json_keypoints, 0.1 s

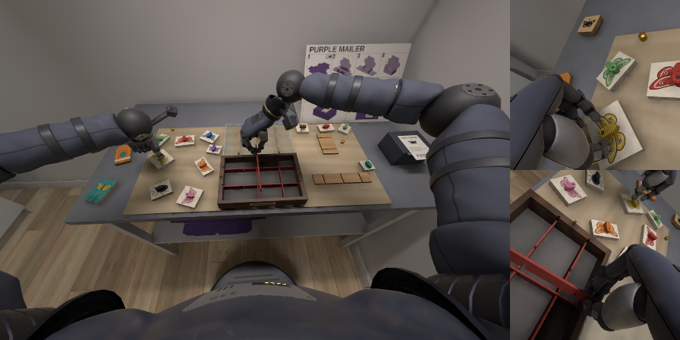R 508 -33 96, -1 -9 -100, 0 100 -9, 0, tips 15 39 124, 23 52 126, 7 52 125, -10 42 56, -22 42 51. L 553 324 56, 0 -1 -100, -71 -70 1, 14, tips 15 -26 124, 15 -66 126, 6 -44 74, -10 -40 66, -21 -39 60. Base. Camera 123 -4 520, 58 -4 -81, -6 -100 0
{"right": {"points": [509.3, -22.2, 215.5, 507.8, -43.3, 97.0, 507.9, -23.4, 95.1], "thumb": [14.7, 39.2, 123.7], "index": [23.0, 52.0, 125.7], "middle": [6.7, 52.4, 124.6], "ring": [-10.4, 42.1, 55.8], "little": [-21.9, 41.8, 50.8]}, "left": {"points": [553.7, 324.3, 176.1, 541.3, 311.7, 56.2, 565.5, 335.4, 56.0], "thumb": [14.8, -26.2, 124.1], "index": [15.5, -66.4, 125.6], "middle": [6.2, -43.8, 74.2], "ring": [-9.7, -40.2, 65.9], "little": [-21.1, -39.4, 59.7]}, "base": [0.0, 0.0, 0.000]}

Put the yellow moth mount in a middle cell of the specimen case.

{"right": {"points": [509.8, 14.3, 207.0, 509.3, -8.4, 88.7, 509.5, 11.5, 86.6], "thumb": [17.0, 54.4, 118.2], "index": [21.2, 43.5, 122.2], "middle": [5.4, 46.1, 121.6], "ring": [-10.2, 42.0, 56.4], "little": [-21.4, 41.8, 50.6]}, "left": {"points": [553.6, 324.2, 176.4, 541.1, 311.6, 56.6, 565.4, 335.5, 56.3], "index": [15.3, -66.8, 125.6], "middle": [6.1, -43.7, 74.2], "ring": [-9.8, -39.7, 65.8], "little": [-20.5, -39.4, 59.2]}}
